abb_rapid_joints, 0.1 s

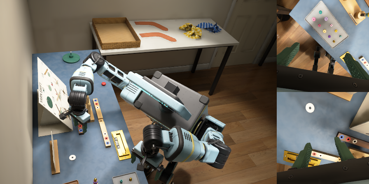R joints 2 138 47 94 127 -88 39, 527 -295 157, -1 0 -100, -4 -100 0, 56. L joints 164 19 -95 67 120 -110 51, 556 131 265, 0 0 -100, 0 -100 0, 110. Torso joints 227. Base. Camera 1061 353 1147, -64 -40 -65, -60 79 12
T_ROB_R: MoveAbsJ [1.5,137.9,47.1,94.1,127.2,-87.7,38.6], vmax, fine, tool0;
T_ROB_R: g_MoveTo 56.3;
T_ROB_L: MoveAbsJ [164.4,19.4,-95.1,66.5,119.7,-109.9,50.9], vmax, fine, tool0;
T_ROB_L: g_MoveTo 110.0;
Set_torso [226.9];
Set_base [0.0,0.0,0.0];

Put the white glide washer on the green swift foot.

T_ROB_R: MoveAbsJ [-7.2,139.6,51.5,90.5,123.0,-85.2,39.9], vmax, fine, tool0;
T_ROB_L: MoveAbsJ [164.2,19.5,-95.2,66.7,119.7,-109.7,50.9], vmax, fine, tool0;
Set_torso [228.4];
Set_base [-0.1,0.0,0.0];
